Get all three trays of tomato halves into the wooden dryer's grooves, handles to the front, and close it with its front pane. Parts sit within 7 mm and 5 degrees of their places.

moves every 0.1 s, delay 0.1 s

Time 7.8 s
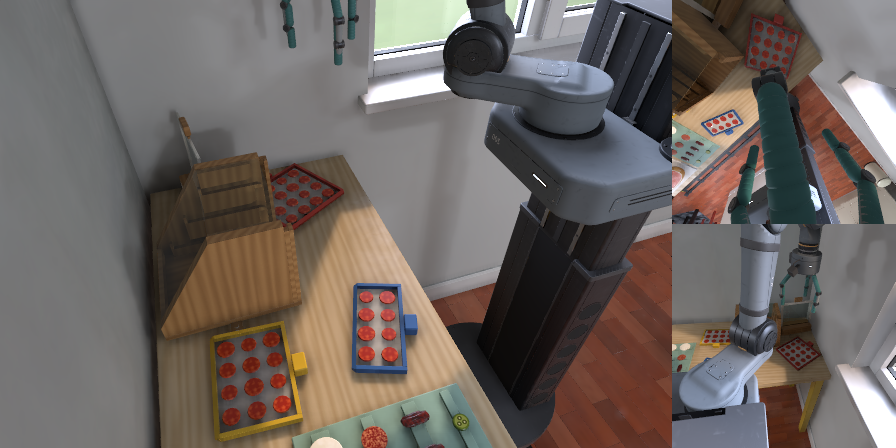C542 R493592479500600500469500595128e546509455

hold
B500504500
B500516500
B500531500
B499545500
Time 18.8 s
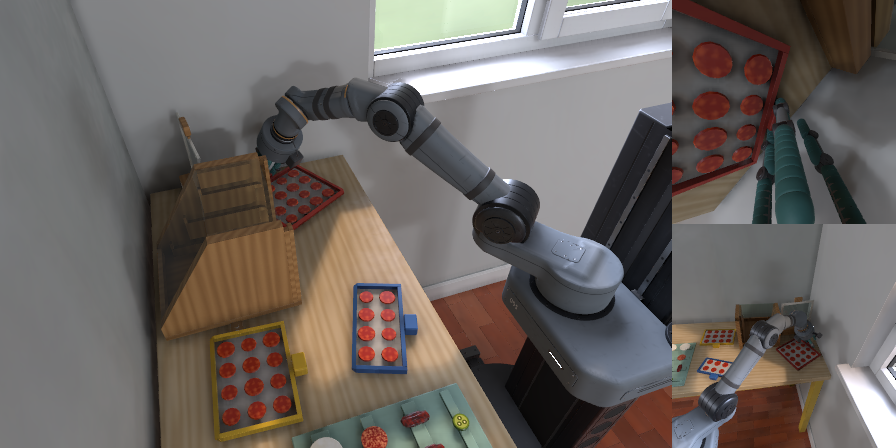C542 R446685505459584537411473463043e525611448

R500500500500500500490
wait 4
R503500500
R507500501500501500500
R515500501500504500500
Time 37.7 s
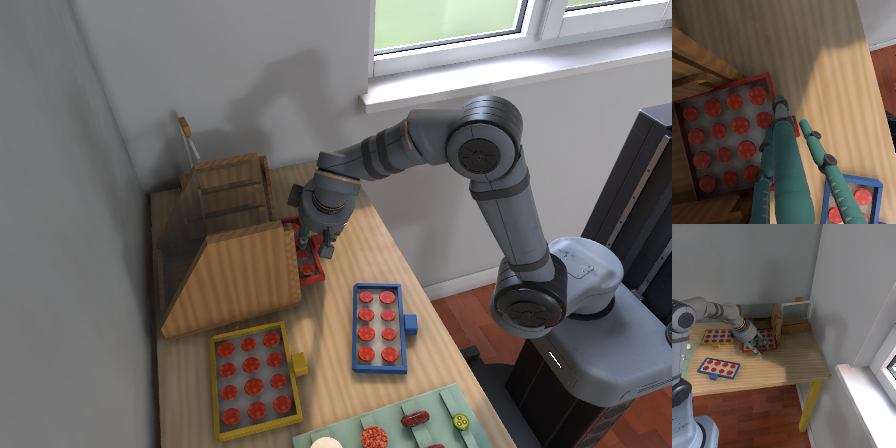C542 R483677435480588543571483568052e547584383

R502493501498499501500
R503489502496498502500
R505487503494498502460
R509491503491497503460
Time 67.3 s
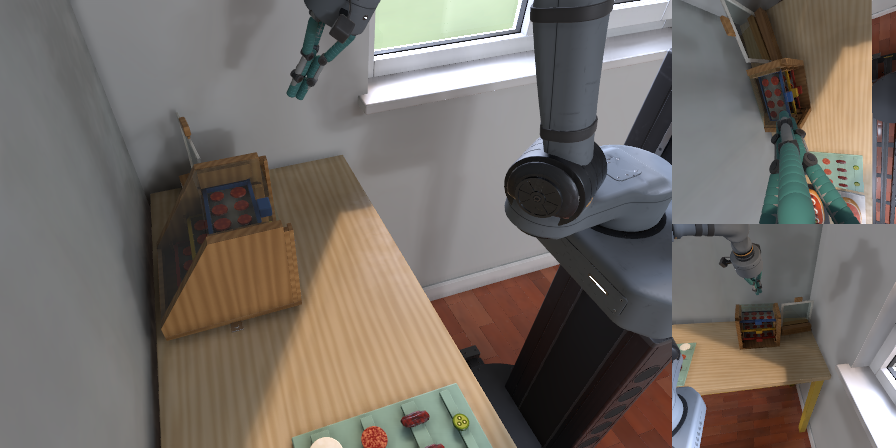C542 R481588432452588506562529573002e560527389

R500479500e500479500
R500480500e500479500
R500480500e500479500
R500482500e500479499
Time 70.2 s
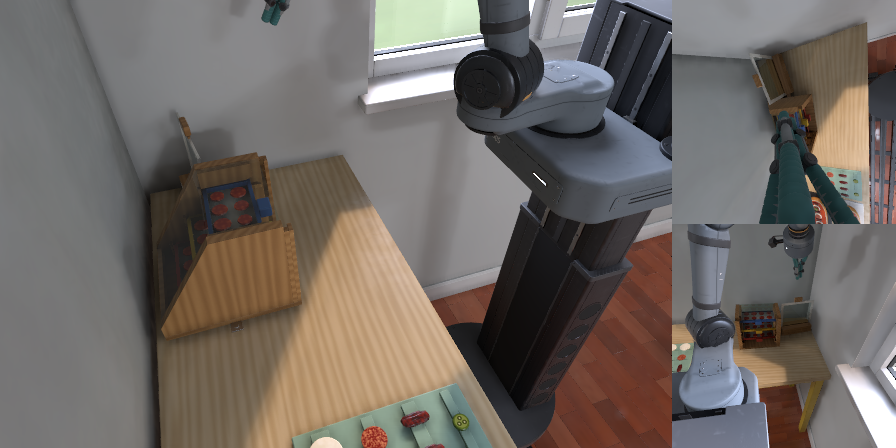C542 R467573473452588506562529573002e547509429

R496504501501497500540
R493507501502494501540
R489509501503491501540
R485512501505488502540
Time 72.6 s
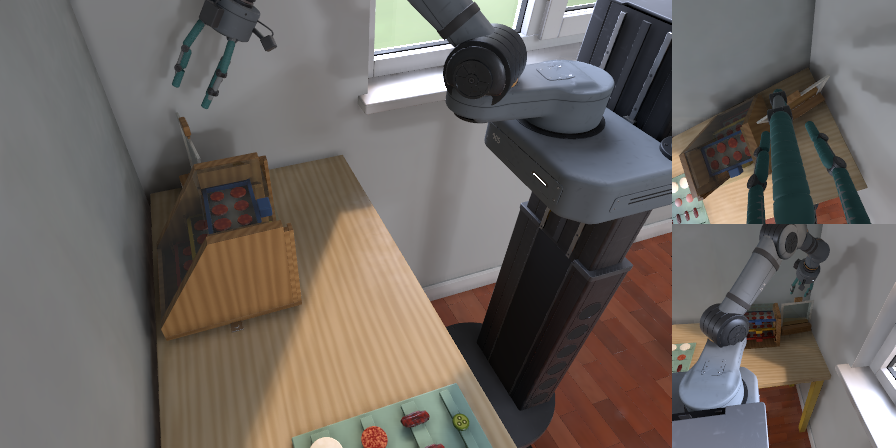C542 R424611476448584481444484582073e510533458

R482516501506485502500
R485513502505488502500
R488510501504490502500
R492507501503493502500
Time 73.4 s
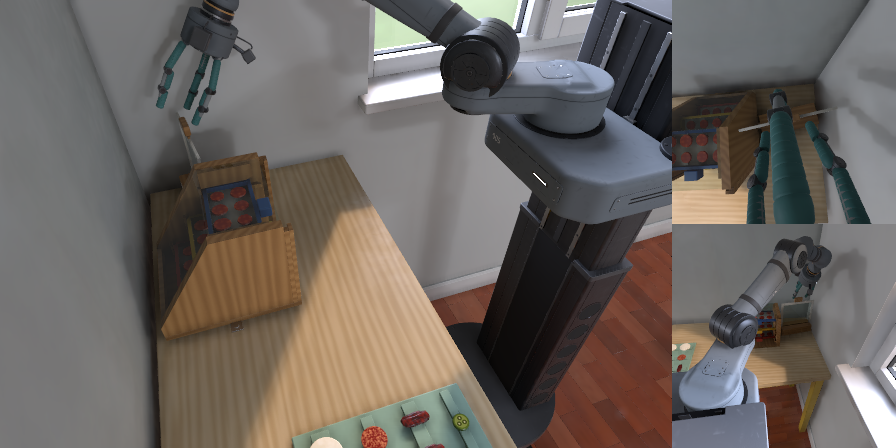C542 R414620476452584476424473559073e500545465

hold
hold
R498502500
R497505500500500501500
R495508499
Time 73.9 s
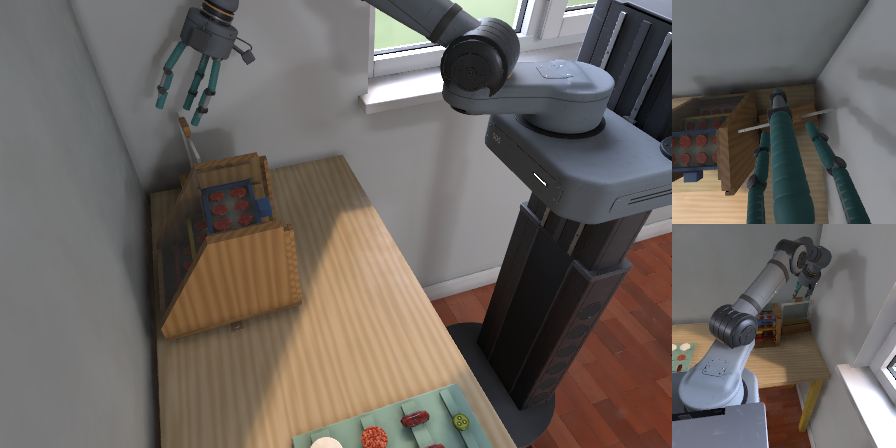C542 R413620476451584476424473559073e500546465

R493510498
R493512497
R493511497
R495508498
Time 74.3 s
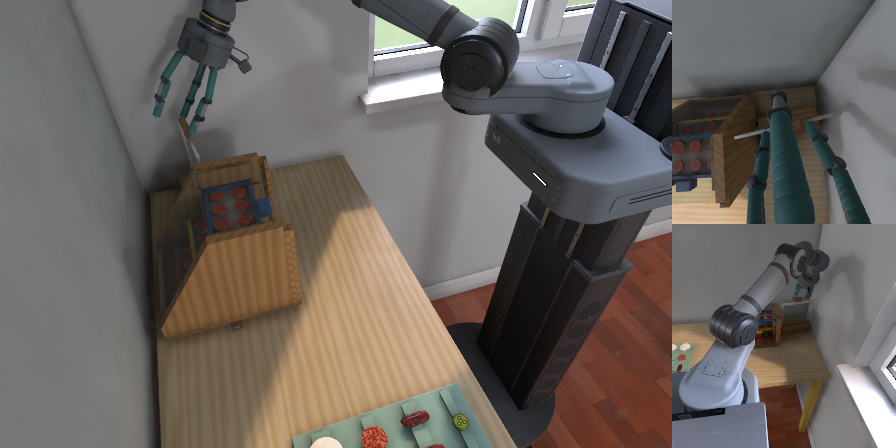C542 R411625475451584476424472559073e498549465

R497504499
hold
hold
R500501500500500500460
R500501500500500500460
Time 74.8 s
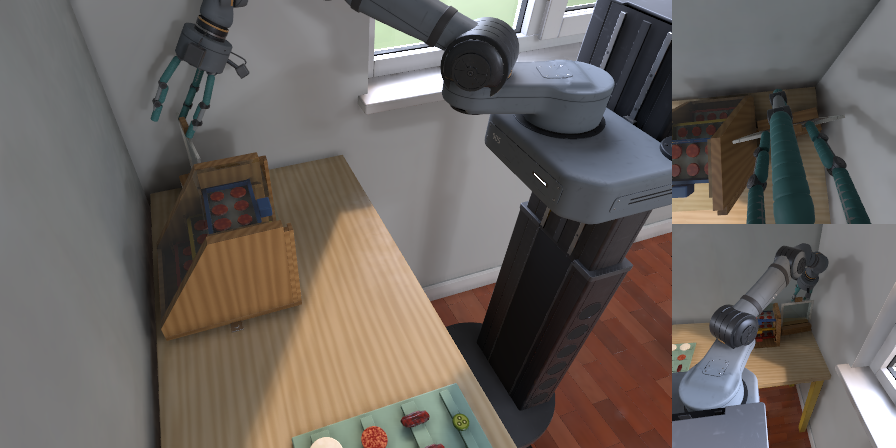C542 R410627475451584476424472559073e496551465

R500500500500500500460
R500500500500500500460
R500500500500500500460
R500500500500500500490
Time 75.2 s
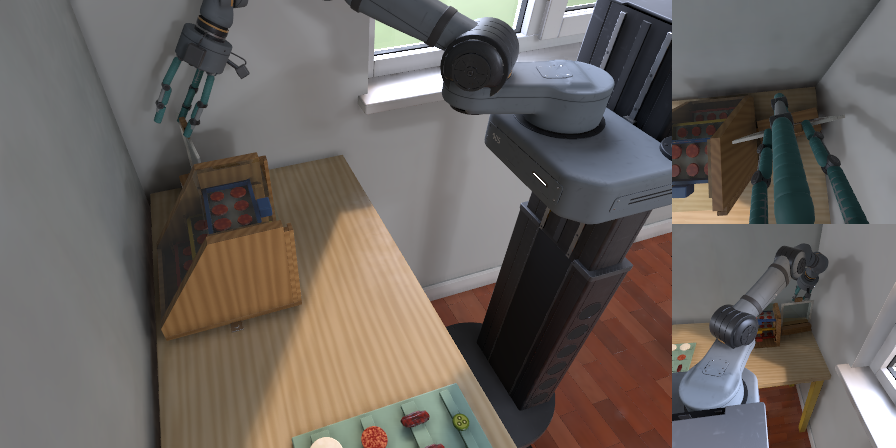C542 R409627475451584476424472559059e496551465

R500500500500500500490
R500500500500500500490
hold
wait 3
R500497500
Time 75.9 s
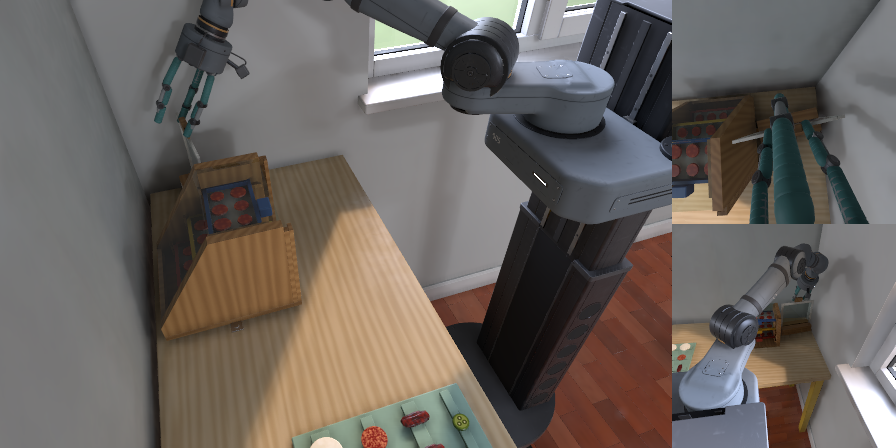C542 R409627475451584476424472559058e496551465

R500493500
R500486500
R500479500
R500471500
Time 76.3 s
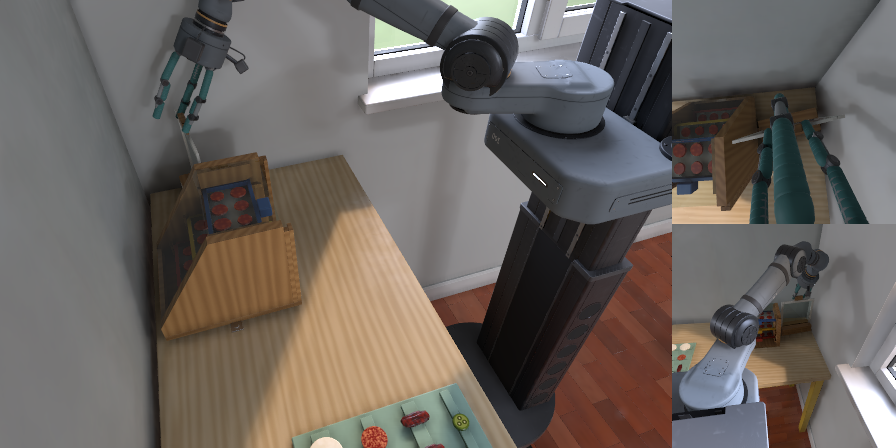C542 R409623475451584476424472559058e497550465

R502466501
R505465502
R511468503
R518474504
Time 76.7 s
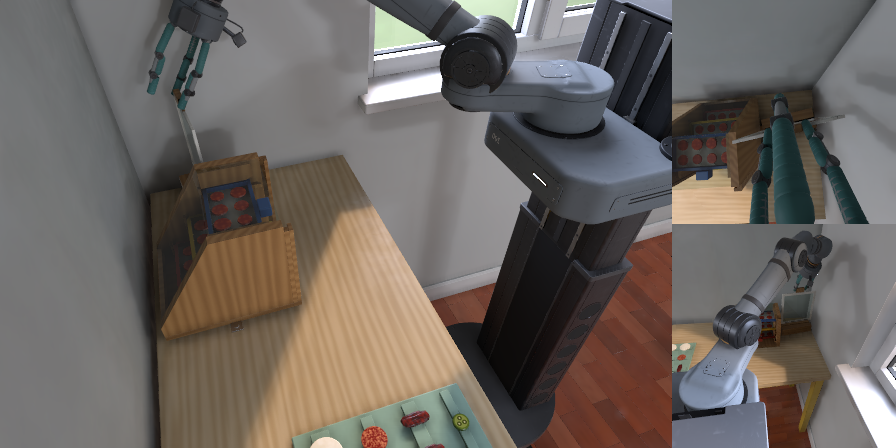C542 R411609475451584476424472559058e499545465

R526481507
R536488510
R543495512
R548499513
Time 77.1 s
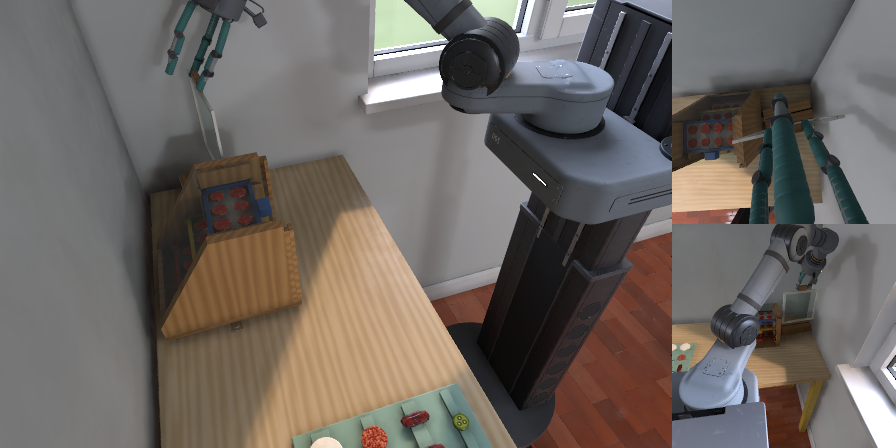C542 R424602479450583476425471559058e508533464

R549501512e527482497
R547501509
R544499504
R539495497500501499500
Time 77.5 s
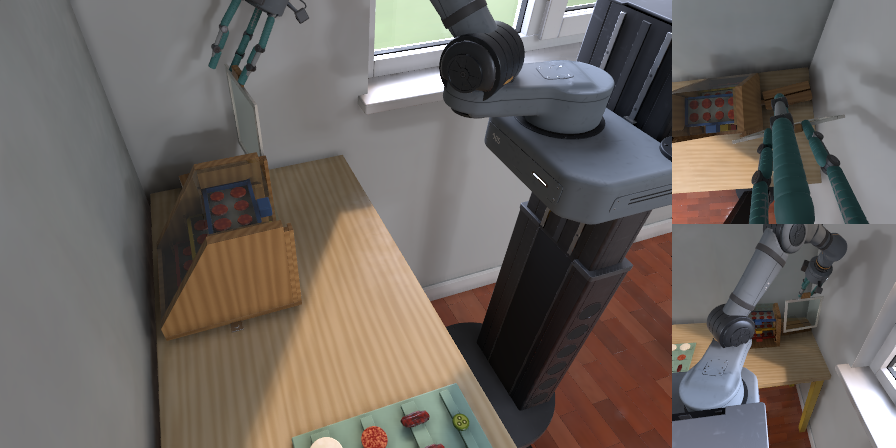C542 R444602484450583477425471559058e521524462

R533491488
R526487477500501499500
R519483468499502498500
R515479461499502498500
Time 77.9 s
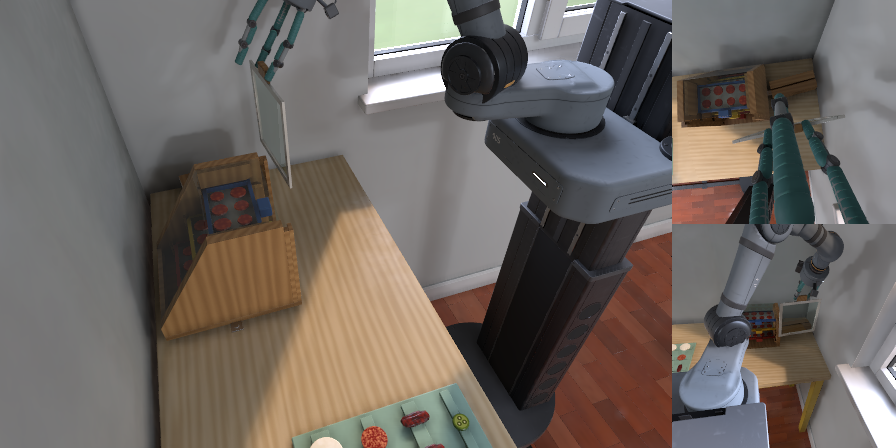C542 R458597477449583478426471561058e532516454

R512477457500502499500
R511476455500503500500
R511476454500503500500
R510476454499502499500
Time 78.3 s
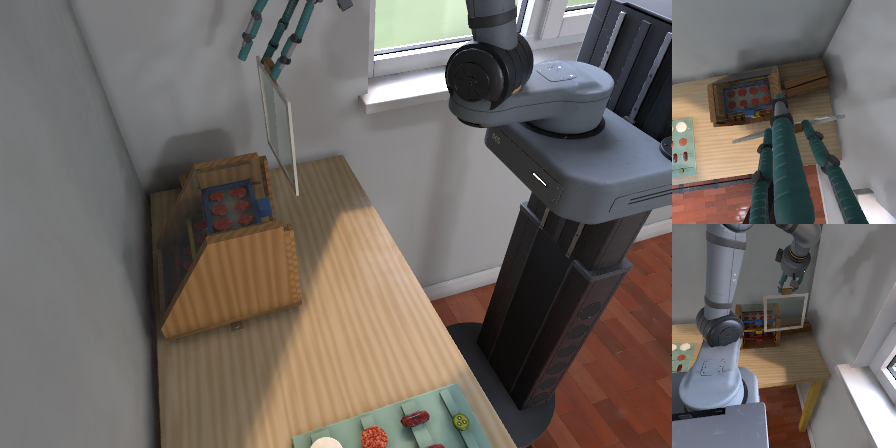C542 R464587458448583480429472565058e543510437

R510477456499502499500
R508478458500503500500
R507480461500503500500
R504485466
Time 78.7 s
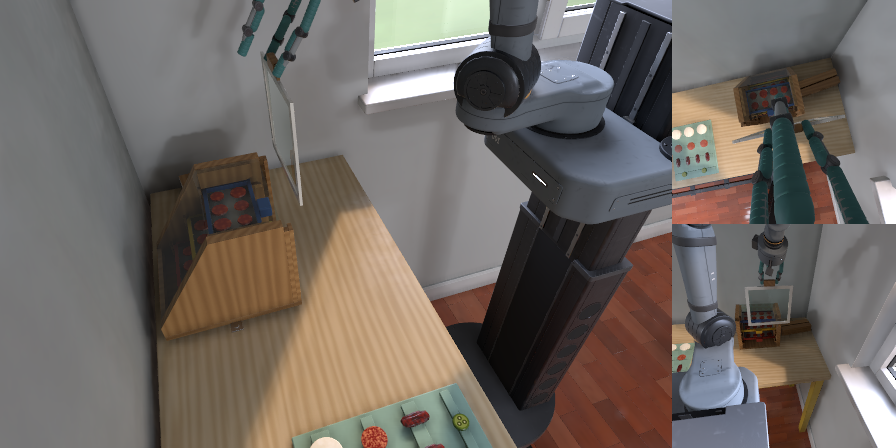C542 R468578440448584483432472568058e554507422

R500489473499501500500
R498494481
R497497488
R497499494500500501500
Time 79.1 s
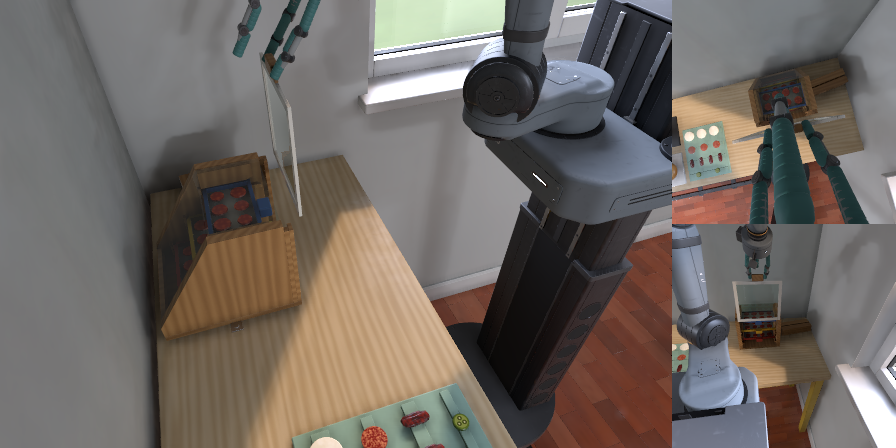C542 R468574429448584483433473569058e559507416

R497500498
hold
R499500500
hold
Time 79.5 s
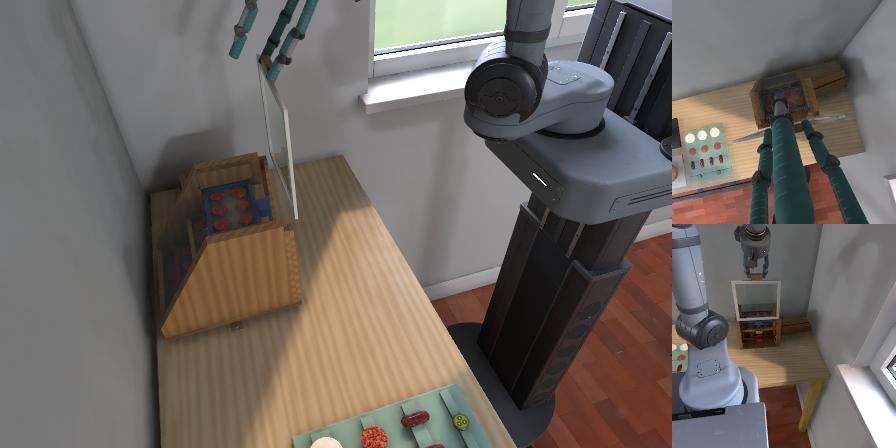C542 R467574428448583483433473569058e559507415

hold
R498501499
R495502499
R491502498
R489502497499500500500
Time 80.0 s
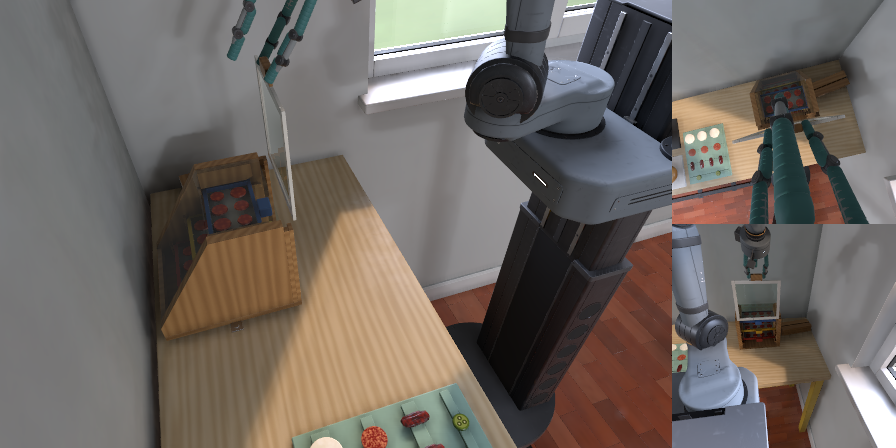C542 R466574427448583483434472569058e558507415

R489501497
R490501500499500500500
R493503505497500499500
R496505509496500499500
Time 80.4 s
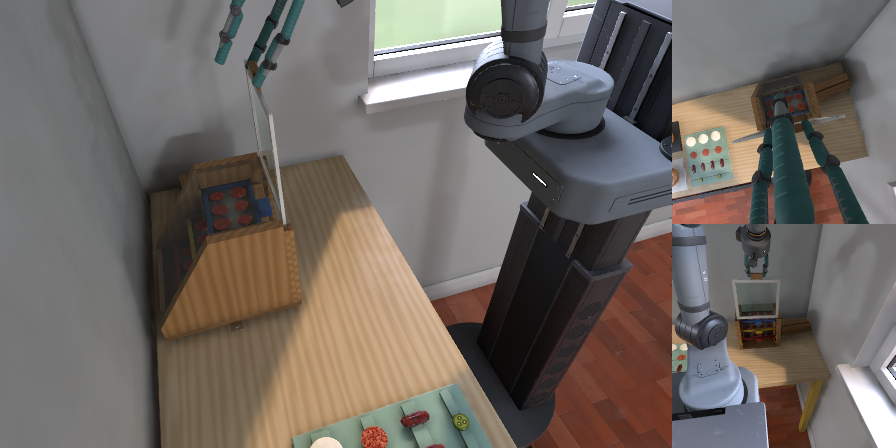C542 R461575426448584482433474570058e554508417

R497503509497500500500
R499502507
R500502503
R501503501
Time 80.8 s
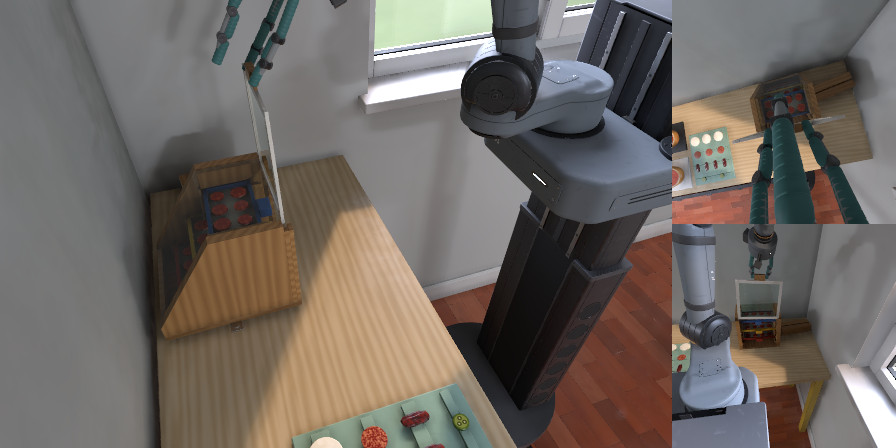C542 R460577430449583478433477571058e551508420

R501505499502500500500
R502506497503500500500
R502504497
hold
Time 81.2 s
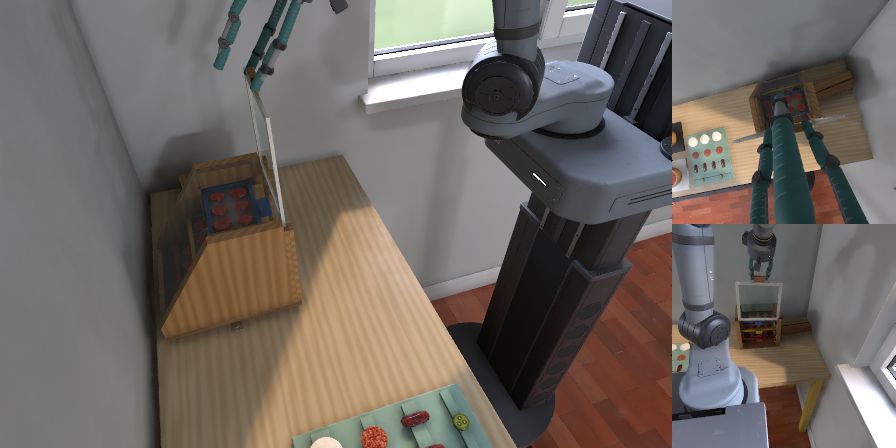C542 R460579429449583479433476571058e551508420

hold
hold
hold
R501503498502500501500
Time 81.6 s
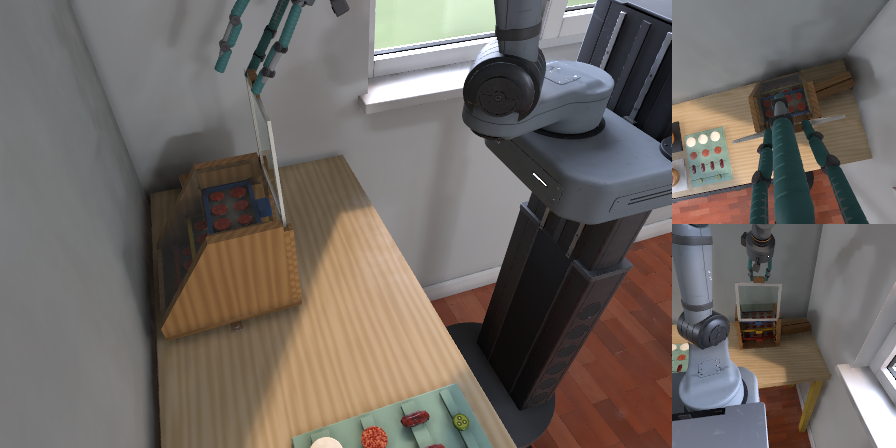C542 R460580429449583480433476570058e551508419

R503508496
R503517495503500501500
R503527494503500501500
R502535495
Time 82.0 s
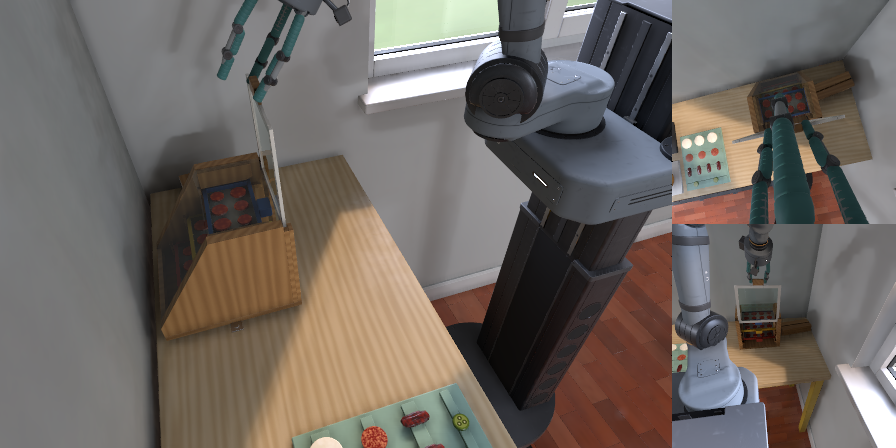C542 R461584427447583482434473570059e552508417

R502539498
R501538500
R501535500
R501531500e483506504
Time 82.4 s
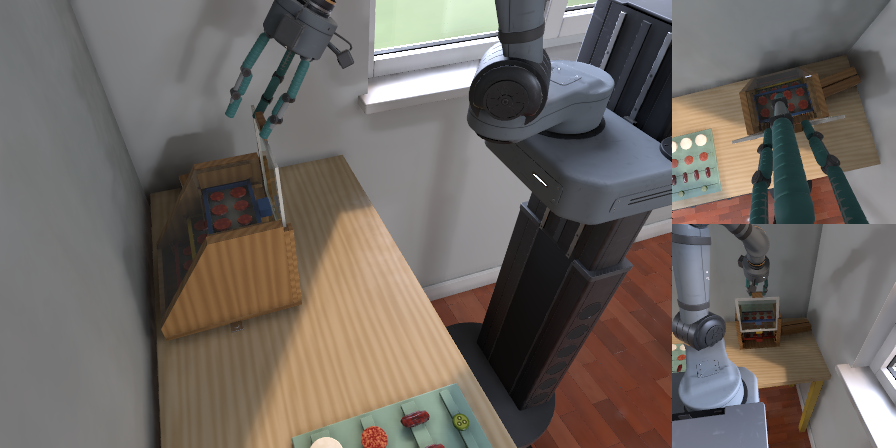C542 R461600426446583483434471569058e548509418

R501528499e484507503
R501527499500500500500e484508504
R501526500e484509504
R501525501
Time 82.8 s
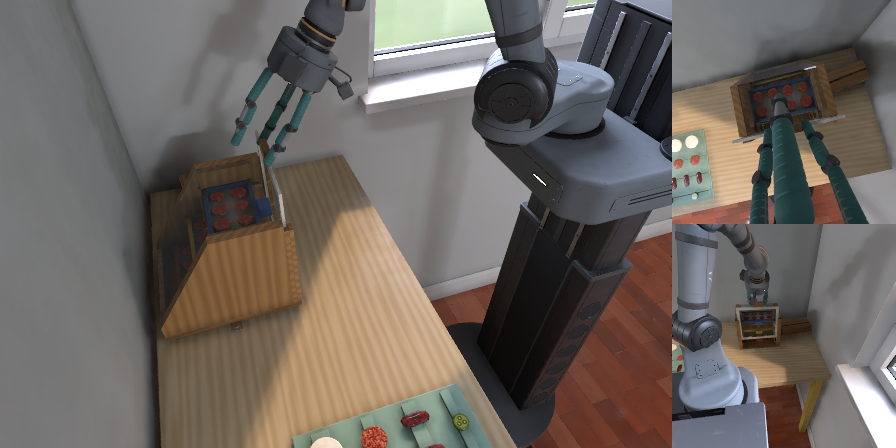C542 R461613426446583483434471569058e541512420

R501523500
R501520500
R501515500
R501510500
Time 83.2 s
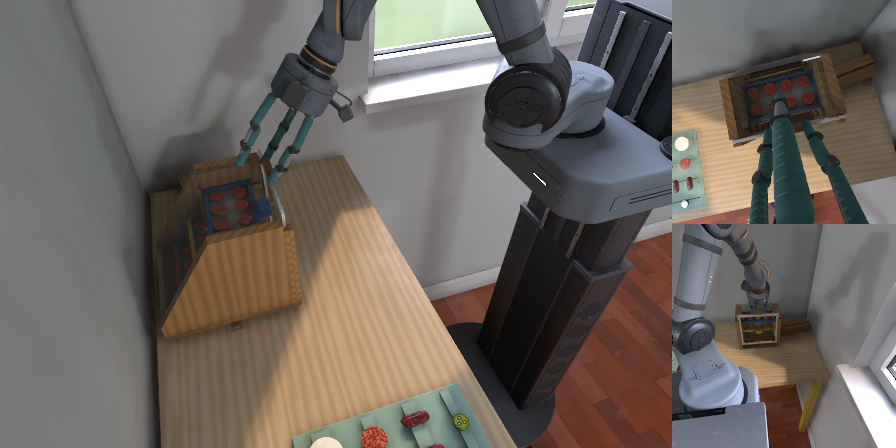C542 R461623426446583483434471569058e535517422

R501506500499500500517
hold
hold
hold
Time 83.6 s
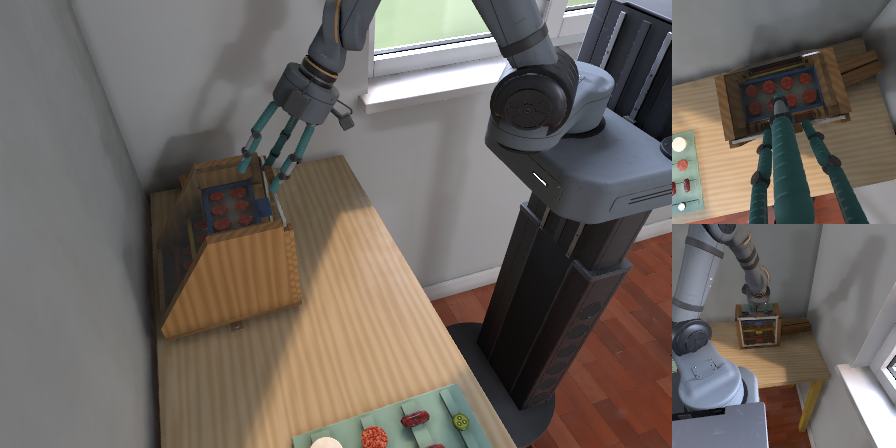C542 R462626426446583483434472570064e533519422

R500501499
hold
hold
hold
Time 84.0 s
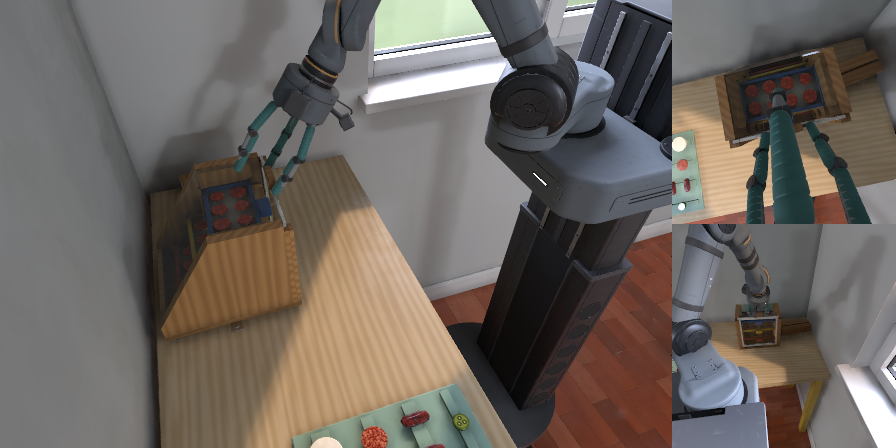C542 R462627426447583483434472570076e533519422

R502497501500500500509
R505494501
R509490503
R515486505
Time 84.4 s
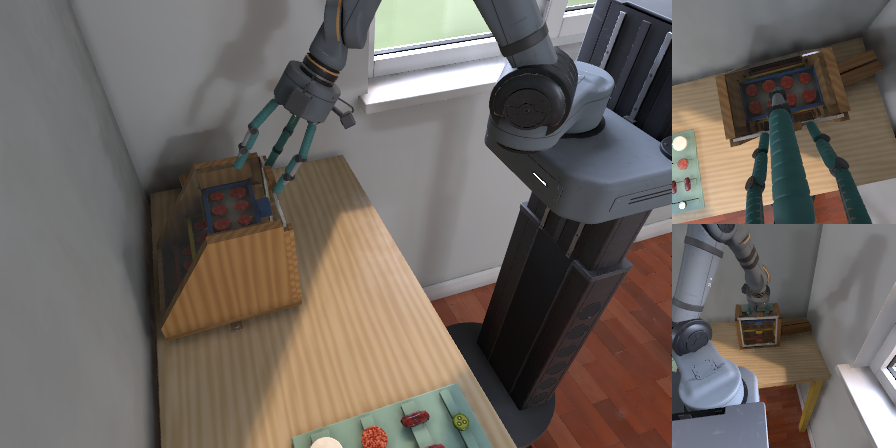C542 R463625426446583483434472570082e535518422

R522485507
R527486508
R528489510
R527493509e520494497
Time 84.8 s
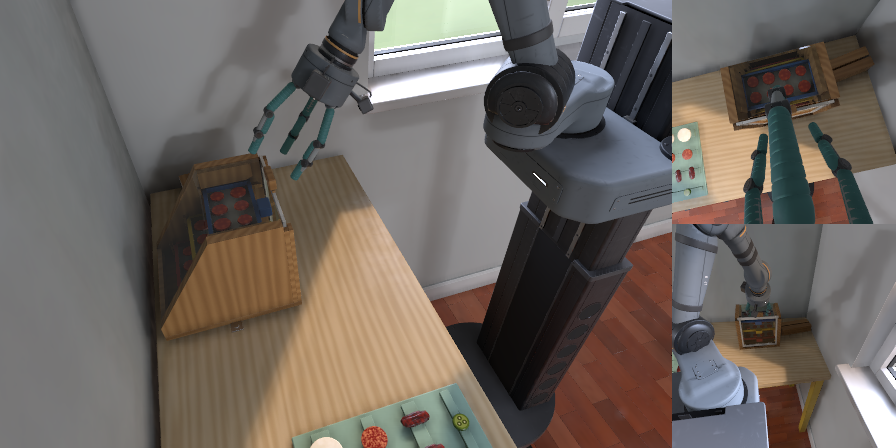C542 R471619429446582483434471570085e543513421

R520496506e516498495
R513498503
hold
R501501501
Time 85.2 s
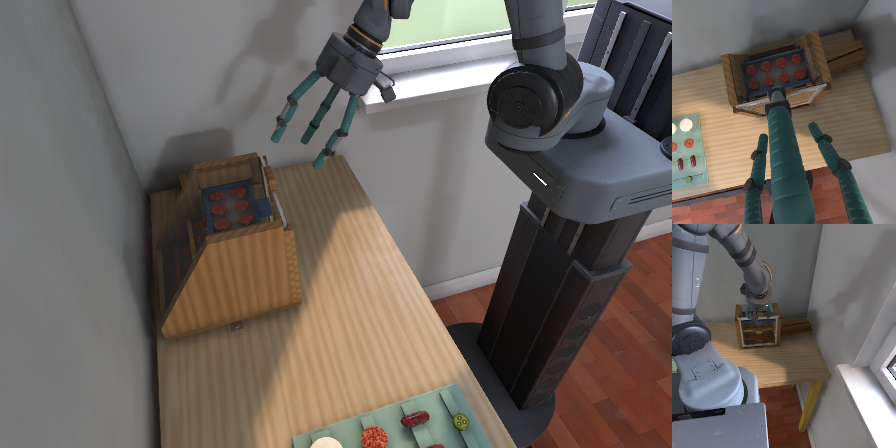C542 R481616432446582483434472570085e550511420

hold
hold
hold
hold
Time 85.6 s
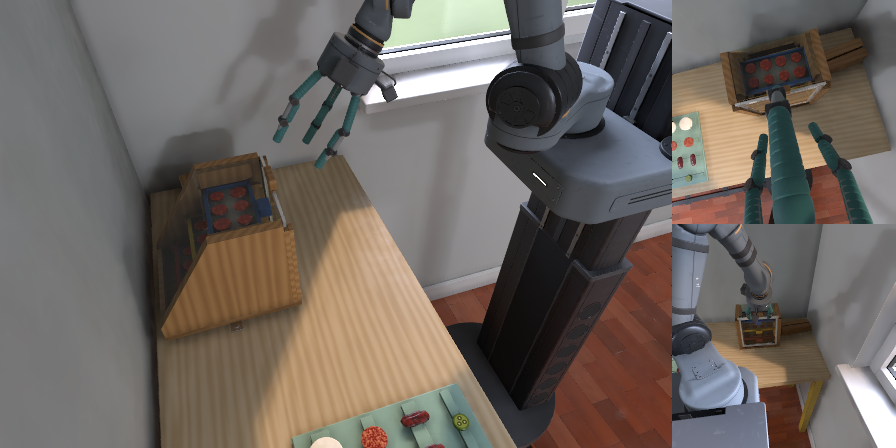C542 R481617432446583483434472570085e550511420

hold
hold
hold
hold
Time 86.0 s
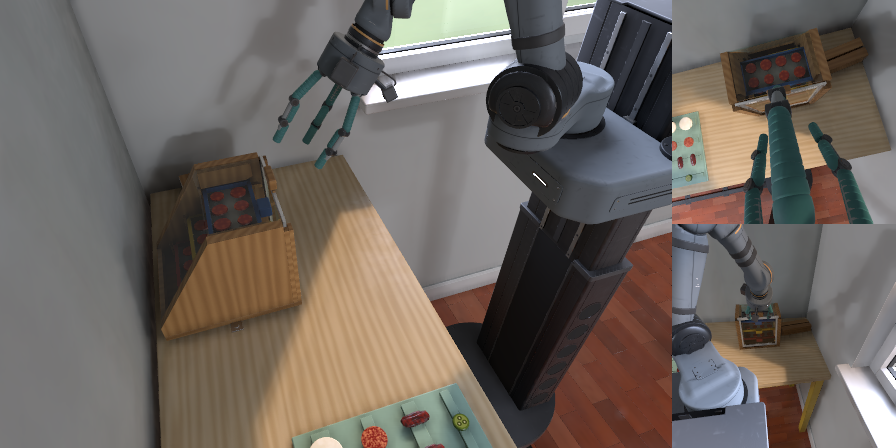C542 R481617432447583483434472570085e550511420

hold
hold
hold
hold
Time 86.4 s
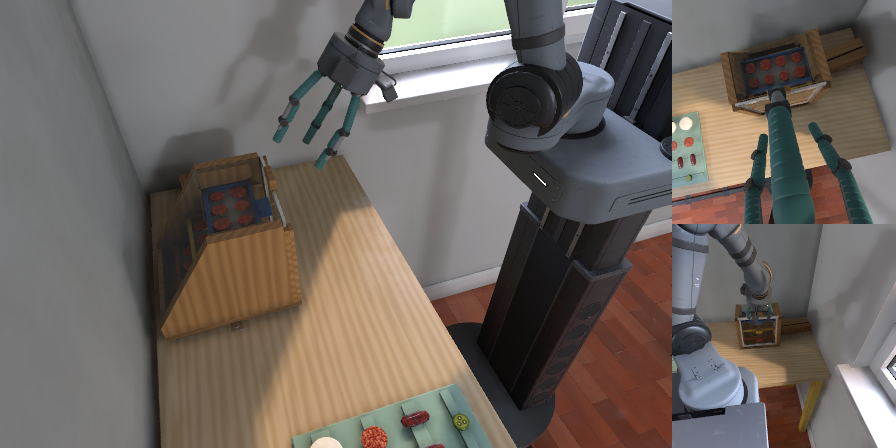C542 R481617432447583483434472570085e550511420

done
